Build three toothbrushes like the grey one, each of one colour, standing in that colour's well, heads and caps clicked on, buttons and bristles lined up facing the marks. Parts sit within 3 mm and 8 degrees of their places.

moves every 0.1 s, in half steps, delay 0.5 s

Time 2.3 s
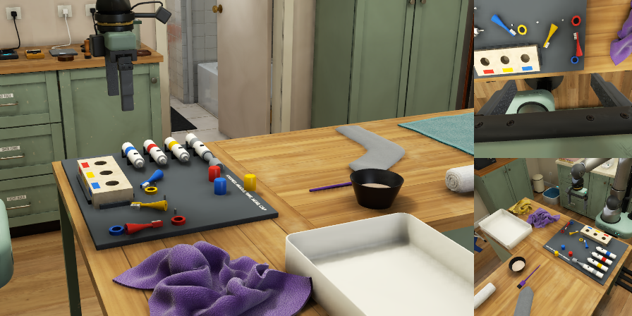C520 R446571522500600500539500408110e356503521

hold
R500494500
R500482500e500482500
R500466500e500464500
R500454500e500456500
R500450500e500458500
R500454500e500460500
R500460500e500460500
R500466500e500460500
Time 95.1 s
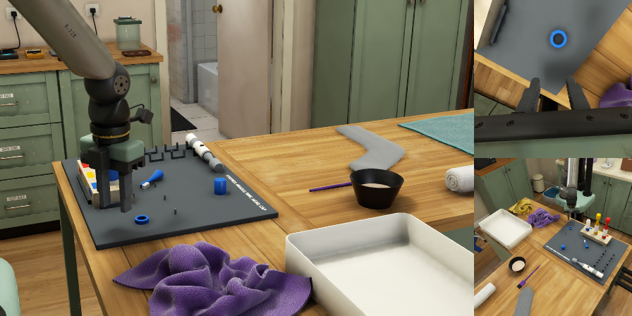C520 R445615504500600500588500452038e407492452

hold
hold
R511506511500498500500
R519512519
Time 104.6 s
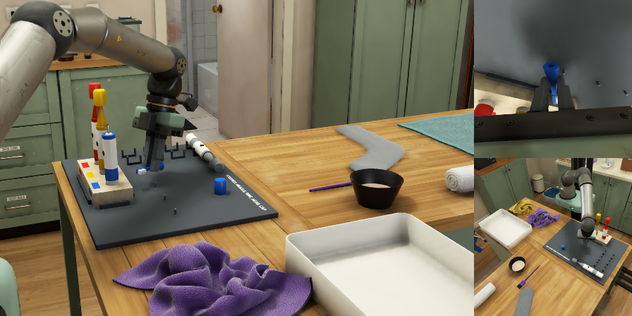C520 R452617560478594475575499433011e423536499

R497466484489528521500
R499466482491530522500
R499466482491530522500
R497466484493530522500
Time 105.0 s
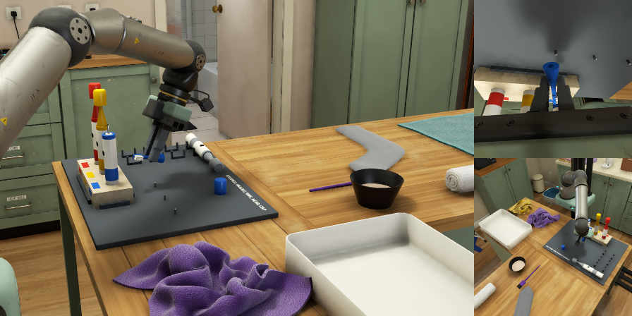C520 R452611557462588471560500420011e429538499

R497468486495530522500
R493468484495530522500
R493468486497530524500
R493466486499530524500
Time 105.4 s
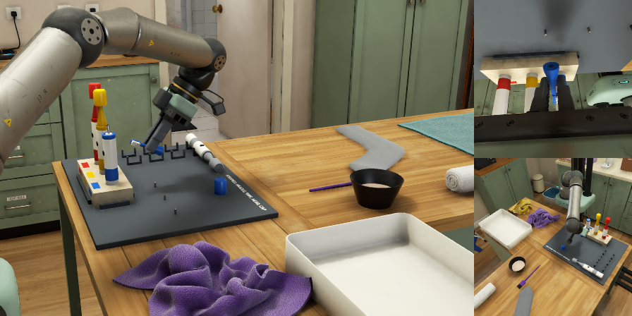C520 R452603553443578475540500408011e434537496

R493468486499530524500e516464465
R491468487499528522500e518464461
R491468489501528522500
R487468489503530522500
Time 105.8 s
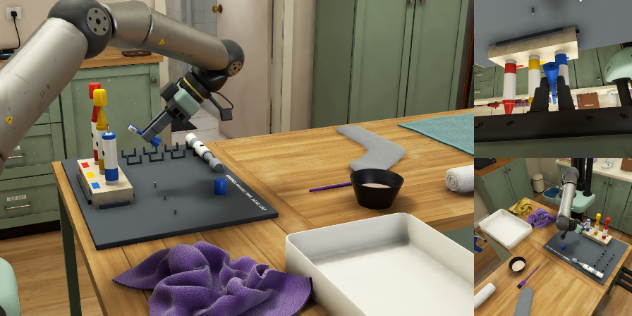C520 R451596549426566486518500402011e438532491

R487470489505530522500
R486470491507530522500
R484472493507530522500
R480474493507530520500
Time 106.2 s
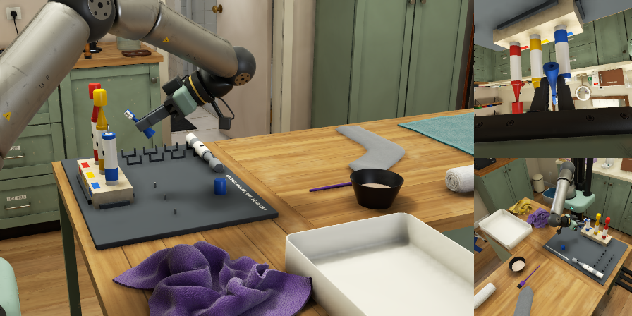C520 R450589546414552504495500400011e442524484

R480476493509530521500
R480478495511528521500
R478480497513528519500
R478484497513530519500
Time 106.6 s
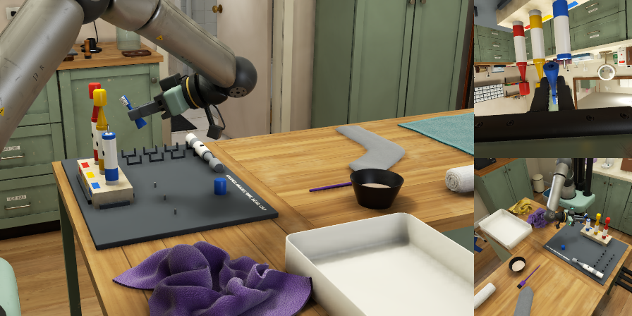C520 R447582544410536526472500404011e442516476

R478488497513530519500
R478494501515528517500e485486489
R480500501515528515500
R484506503517530515500
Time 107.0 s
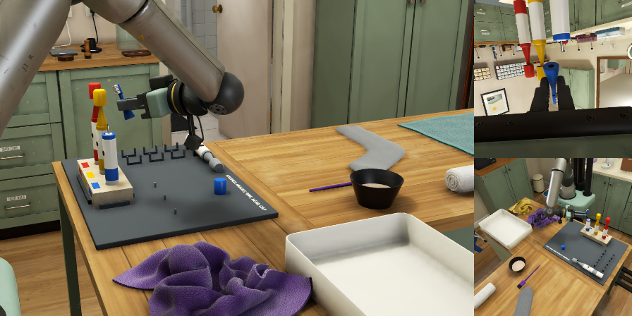C520 R442576543415516551449500414011e439507466

R490510503517530515500
R494516504517526513500
R498516502514520509500
R502512500508514506500
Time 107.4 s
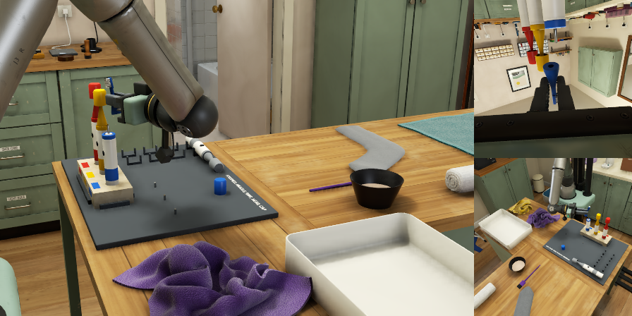C520 R437574542426501568432500426011e436504463

R500504500504506502500
hold
R500500500500500500500
hold
